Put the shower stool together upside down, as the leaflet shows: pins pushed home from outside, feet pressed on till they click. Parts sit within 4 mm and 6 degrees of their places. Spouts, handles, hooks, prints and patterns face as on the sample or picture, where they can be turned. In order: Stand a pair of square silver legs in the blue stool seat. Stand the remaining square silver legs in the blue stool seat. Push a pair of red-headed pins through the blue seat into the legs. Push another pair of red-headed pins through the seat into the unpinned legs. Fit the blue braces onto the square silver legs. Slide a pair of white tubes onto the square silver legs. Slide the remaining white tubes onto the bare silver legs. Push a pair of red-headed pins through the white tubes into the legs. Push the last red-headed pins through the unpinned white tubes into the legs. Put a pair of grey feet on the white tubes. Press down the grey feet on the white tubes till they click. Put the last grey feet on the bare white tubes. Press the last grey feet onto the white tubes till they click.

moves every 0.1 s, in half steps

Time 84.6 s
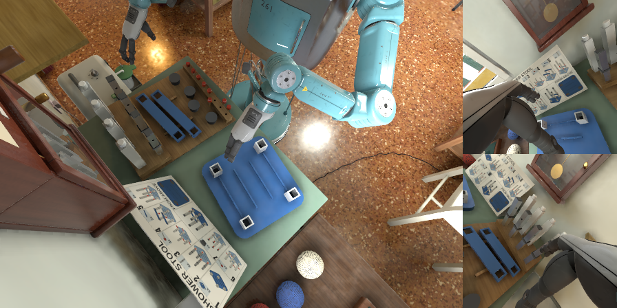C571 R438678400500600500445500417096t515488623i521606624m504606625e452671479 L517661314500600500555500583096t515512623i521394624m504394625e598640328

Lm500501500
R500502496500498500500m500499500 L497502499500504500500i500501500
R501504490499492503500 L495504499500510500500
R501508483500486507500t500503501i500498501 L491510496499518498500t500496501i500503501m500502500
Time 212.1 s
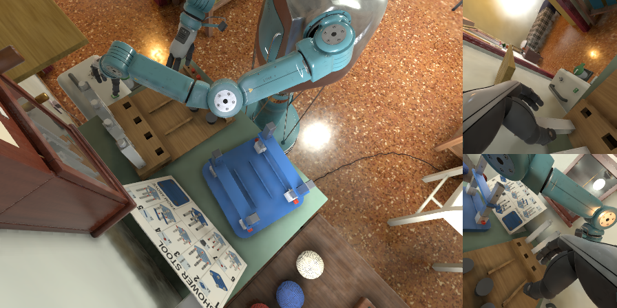C571 R470681383486598489449483416052t516513624i521580625m504580626e481656478 L412686368475595479566500425052t515487625i521420625m504420625e506651340

R493546486491474522500 L487532501488518518500
R495550486490476524500 L487534501485514519500
R495552486490478526500 L488536499485510521500
R495552485489480528500 L488538499484508523500
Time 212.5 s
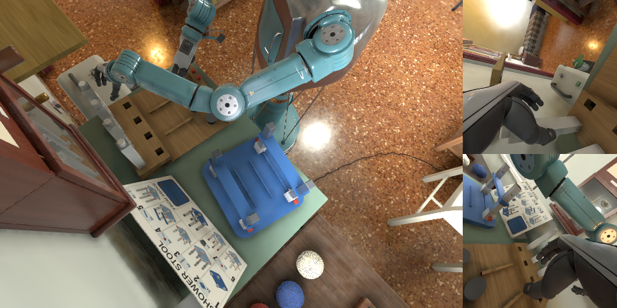C571 R469690380473594480466471411052t516513624i521580625m504580626e485664483 L410692368462588473559500419052t515487625i521420625m504420625e508656340

R495550485489482530500 L488538499484506523500
R495546486489484528500 L488536499485504521500
R495540488490486524500 L490534500485504519500
R496530491493490519500 L494526501490502514500
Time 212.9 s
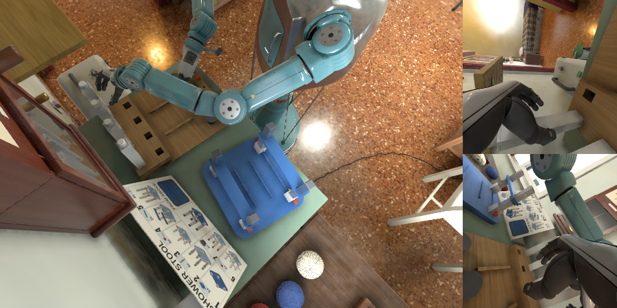C571 R467700376457584468485458410052t516513624i521580625m504580626e490671486 L406700367447577465556500417052t515487625i521420625m504420625e511662340

R498520493495494513500 L496518499493500511500
R499508498498498508500
hold
hold
R500500498
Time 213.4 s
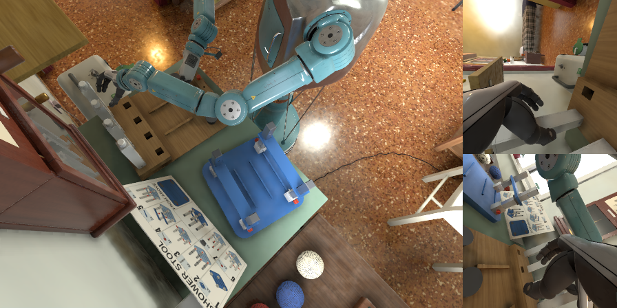C571 R466702376453582466489456411052t516513624i521580625m504580626e492674486 L406701367444574463556500417052t515487625i521420625m504420625e512664340

hold
R500500500
hold
L500502498
L501502496
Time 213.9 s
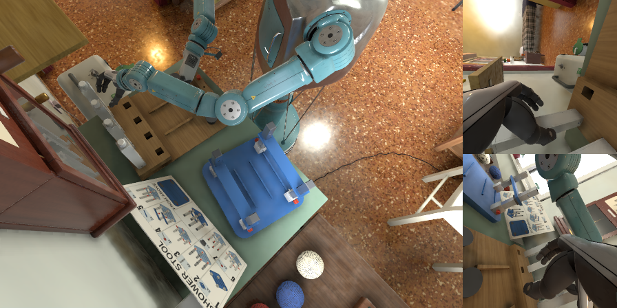C571 R466702375453582466489456411052t516513624i521580625m504580626e492674486 L406701367445575463556500417052t515487625i521420625m504420625e512664340

hold
L500500500
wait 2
L491510496
L481522491
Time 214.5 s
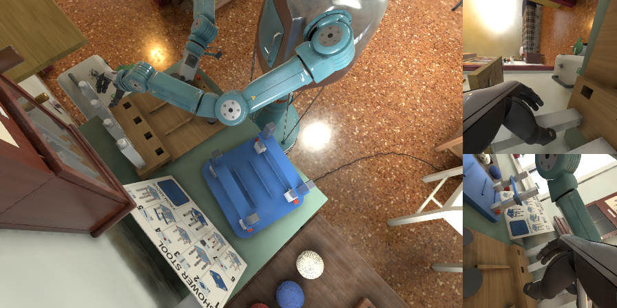C571 R466702375453582466489456411052t516513624i521580625m504580626e492674486 L406702366445575463556500417052t515487625i521420625m504420625e511664340

L474530488
L473534483
R502500499 L477532484
L482524488
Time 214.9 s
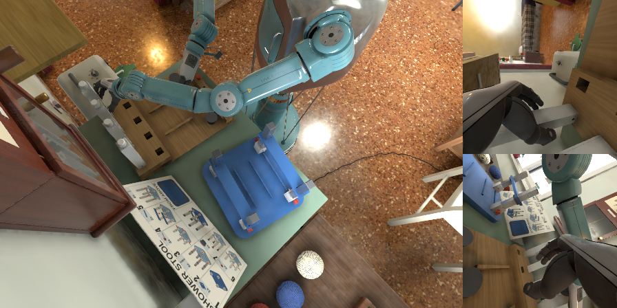C571 R466702375453582466488456411052t516513624i521580625m504580626e492674486 L400709363445575463556500417052t515487625i521420625m504420625e508661346

L489512493
L497504497498500500500
hold
L500500500t500497500i500503500m500503500
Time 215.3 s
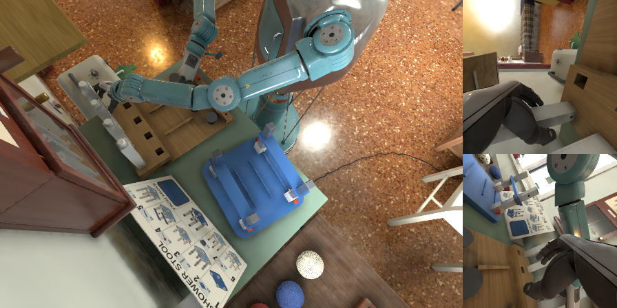C571 R467702375453582466489456411052t516513624i521580625m504580626e492674486 L399710362445574462556500417052t515487625i521420625m504420625e507660349

Lt500492500i500509500m500509500
Lt500488500i500512500m500512500
Lt500488500i500512500m500512500
Lt500489500i500506500m500505500
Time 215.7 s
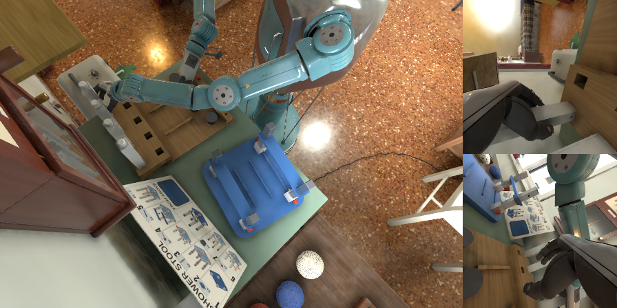C571 R467702375453582466489456411052t516513624i521580625m504580626e492674486 L399710362445574462556500417030t515476625i521431626m504431626e507660349

Lt500499500i500503500m500506500
Lt500493498i500507498m500503499
Lt501483495i500513496m501507497
Lt502474491i500516494m501508496
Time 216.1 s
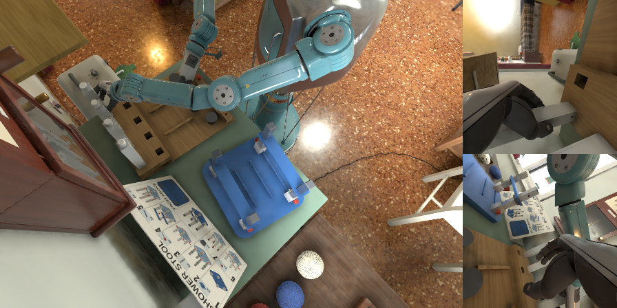C571 R467702375453582466489456411052t516513624i521580625m504580626e492674486 L399710363445574462556500417026t515475625i521434625m504434625e507660349

Li499515495
Lt502474492i499517495m500509497
Lt502475492
hold
hold
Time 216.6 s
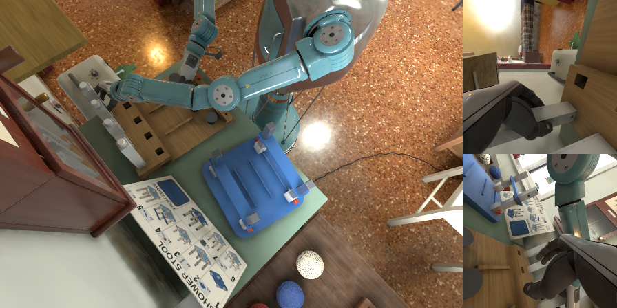C571 R467702375453582466489456411052t516513624i521580625m504580626e492674486 L399710363445574462556500417025t515474624i521434625m504434625e507660349

L500484500
L500466500
R500498502 L500448500
R497496503502502500500 L502440500
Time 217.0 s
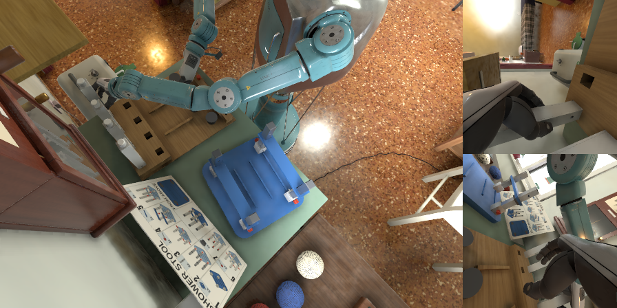C571 R467702375453582466489456411052t516513624i521580625m504580626e492674486 L399704362445574462556499417025t516474624i521434625m504434625e507659346

R493490513512506501500 L505442505501502496500
R486482523522512501500 L512448511501502494500
R475474535529512501500 L527446525502502492500
R465470545533508502500 L547444536503504488500
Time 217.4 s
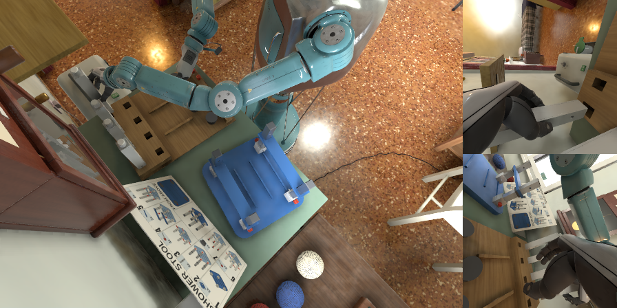C571 R463698380451585480483468407052t516513624i521580625m504580626e488668485 L402693365447577464555498416025t515474624i521434625m504434625e507656342

R449468551531504499500 L562444540503506486500
R440468552530498497500 L571448538503506486500
R435472548526492496500 L570458527505504487500
R438476543520490494500e476436521 L562466517505504487500
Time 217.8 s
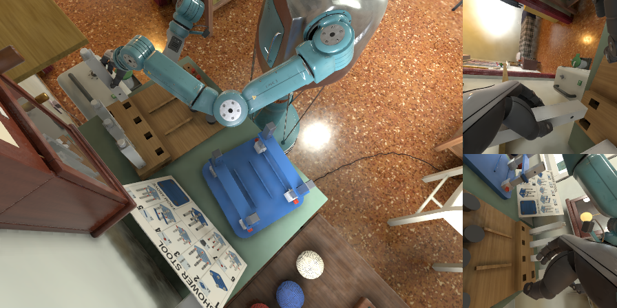C571 R452692392452588498484489402052t516513624i521580625m504580626e481655489 L416682373453582467551496414025t515474624i521434625m504434625e510657334

R451484532512490493500e484452517 L546476507505504489500
R466490521507492496500 L531484501502504492500
R481496510 L515492497501502496500
hold
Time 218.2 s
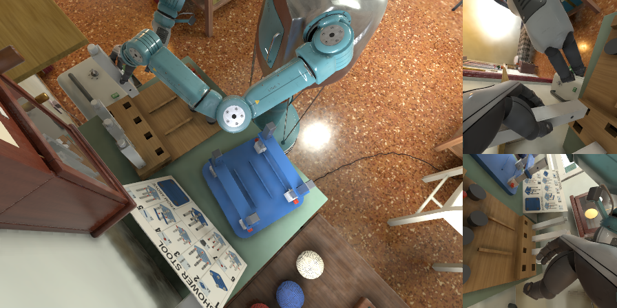C571 R444690397454589501489496401052t516513624i521580625m504580626e479648491 L423679373457585470549494413025t515474624i521434625m504434625e512656331

L500500500
hold
hold
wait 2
R502500499
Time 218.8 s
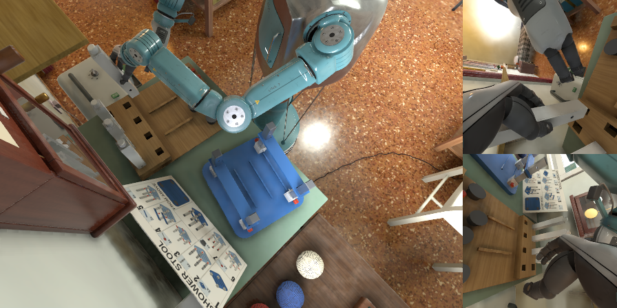C571 R444690397454589501489496401052t516513624i521580625m504580626e479648491 L423679373457585470549494413025t515474624i521434625m504434625e512656331

hold
hold
hold
B500500503
B500499513
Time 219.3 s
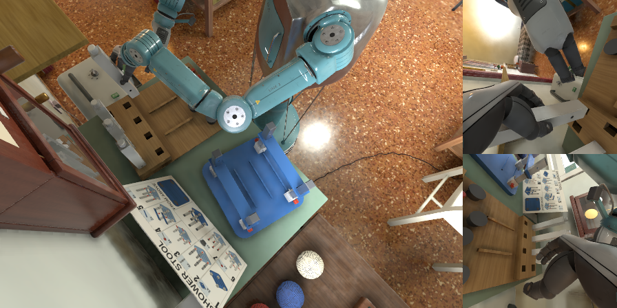C571 R444690396454589501490496401052t516513624i521580625m504580626e478648491 L424679372457585470550494413025t515474624i521434625m504434625e512656331

B500498527
B501497542
B501496553
B501495562
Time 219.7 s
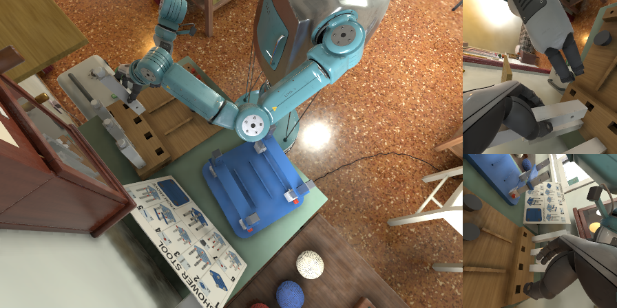C571 R449690379455589495503496400052t516513624i521580625m504580626e471648480 L432679353462585464561494421025t515474624i521434625m504434625e523656325

R500500500 B501494568
B502494572
B502495572
B502495570
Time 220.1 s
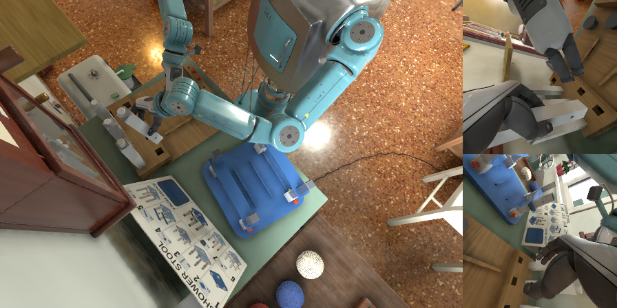C571 R461690354457589485525496403052t516513624i521580625m504580626e461648458 L450679325470585457577494436025t515474624i521434625m504434625e545656318

B501495564
B501495555
B501496544
B500498532
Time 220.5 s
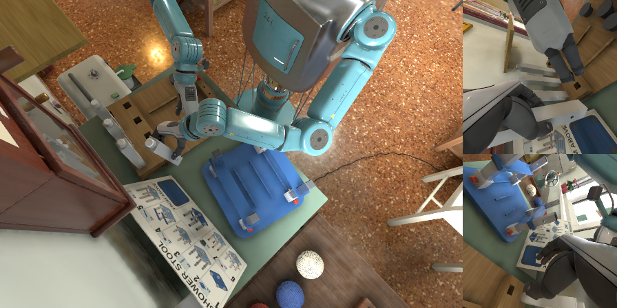C571 R473690339460589478540496408052t516513624i521580625m504580626e456648439 L466679308477585453586495449025t515474624i521434625m504434625e563656316

B500499518
hold
R499500501501500499500
hold
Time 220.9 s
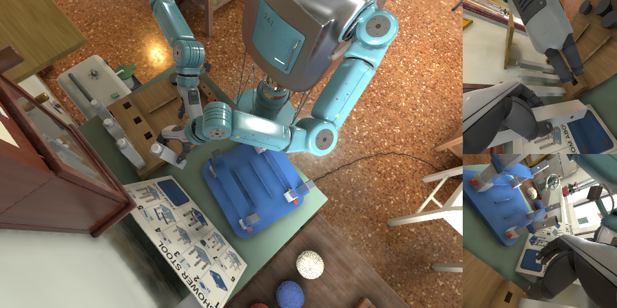C571 R475690337461589478541496409052t516513624i521580625m504580626e456648436 L468679307478585452587494450025t515474624i521434625m504434625e567656315

hold
hold
hold
hold
R482500499503496500500 L499502496
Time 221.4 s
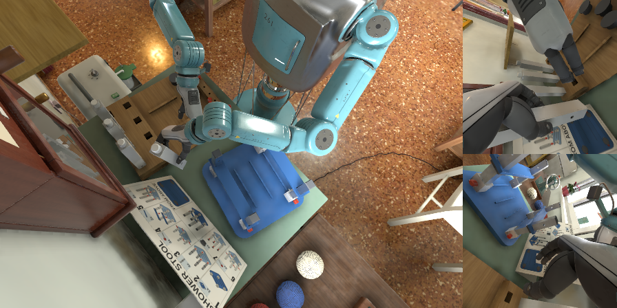C571 R475690337461589478542496409052t516513624i521580625m504580626e456648436 L469679306478585452587494451025t515474624i521434625m504434625e566656315

R460498498503492500500 L497504492499500501500
R435500495504488501500 L494506486
R418504495504486504500 L493510482497498503500
R404512495501484507500 L488512478
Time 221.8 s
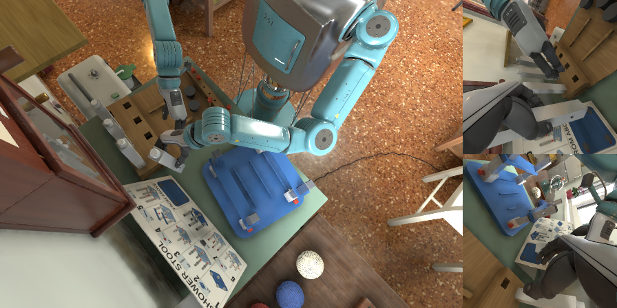C571 R460690336461589478550500413052t516513624i521580625m504580626e455644437 L467681303477584451587495451025t515474624i521434625m504434625e566657316

R397518497497484511500 L488514478497498503500
R395526501493484516500 L488514478496498504500
R398532504487484519500 L488516478496498504500
R410536507485486521500 L490516479497500503500
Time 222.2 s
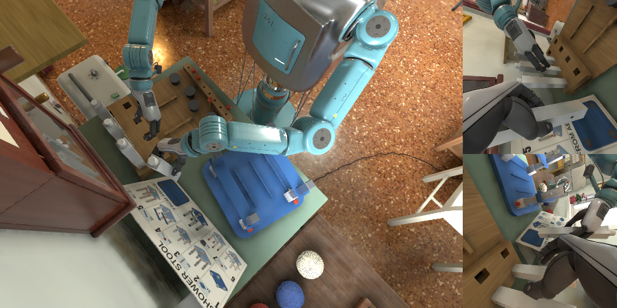C571 R439696336455583467559500419052t516513624i521580625m504580626e454646439 L465684298476582449588496452025t515474624i521434625m504434625e565657316

R425536508485490521500 L490514482497500503500
R448528508486492517500 L493510487
R468520505489494511500 L496508490499498501500
R483510503
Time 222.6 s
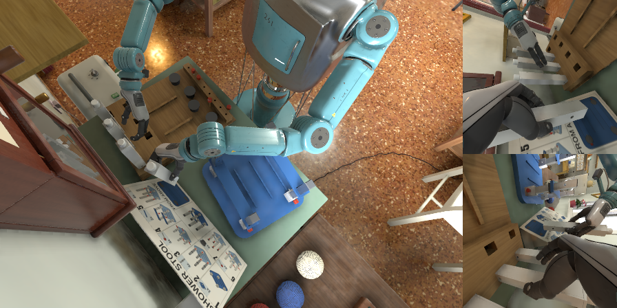C571 R428701337449575458563500422052t516513624i521580625m504580626e455652442 L463686295475582448588496453025t515474624i521434625m504434625e564657317

hold
R500500500
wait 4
R500498500 L499498501
hold
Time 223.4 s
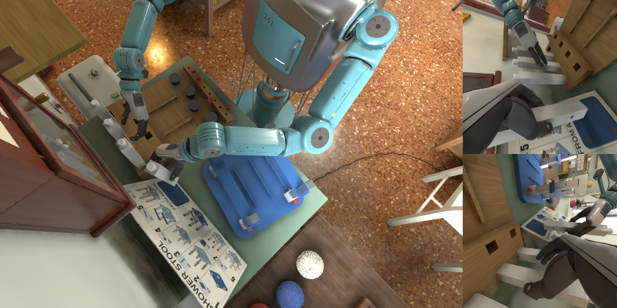C571 R428701337448575458563500423052t516513624i521580625m504580626e455653442 L463686295475582448588496453025t515474624i521434625m504434625e564658317

hold
hold
R490512493
R483524486
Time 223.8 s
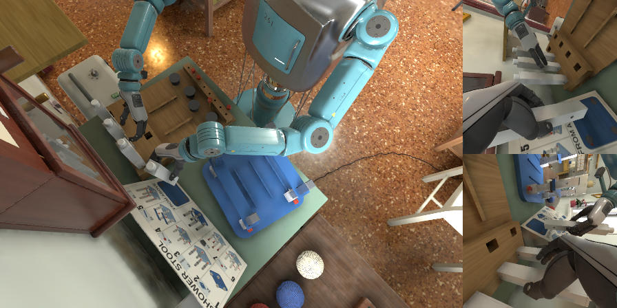C571 R427703336448575458563500422052t516513624i521580625m504580626e456653441 L463686295475581447588496453025t515474624i521434625m504434625e564657317

R480532480
R477534480
R479532482499500501500
R483526486
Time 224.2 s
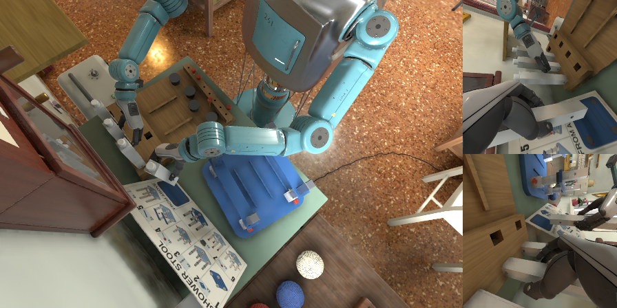C571 R422709332448574457563500423052t516513624i521580625m504580626e461656432 L463686295475581448588496453025t515474624i521434625m504434625e564657317

R490514493
R497504497
hold
Rt500504500i500497500m500497500
Rt500509500i500492500m500491500
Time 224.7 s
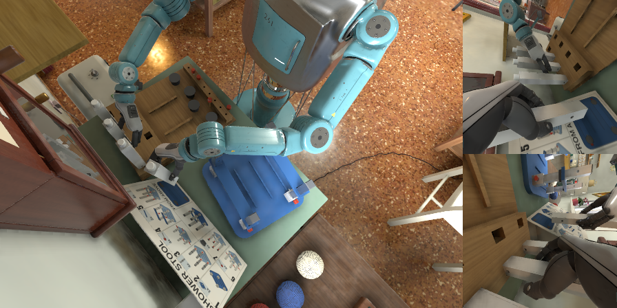C571 R422710331448574457563500423051t516514624i521580625m504580626e463657430 L463686295475581448588496453025t515474624i521434625m504434625e564657317

Rt500513500i500488500m500488500
Rt500511500i500488500m500487500
Rt500510500m500494500
Rt499498500i500497500m500499500
